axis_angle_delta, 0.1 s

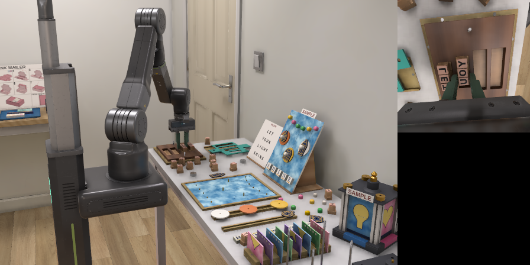R 365 314 39, 0 0 -100, -100 1 0, 24. Base. Camera -216 -1478 653, 33 90 -28, 94 -35 -1

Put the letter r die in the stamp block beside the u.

position: 0.1 0.0 0.8
base: 0.0 0.0 0.0
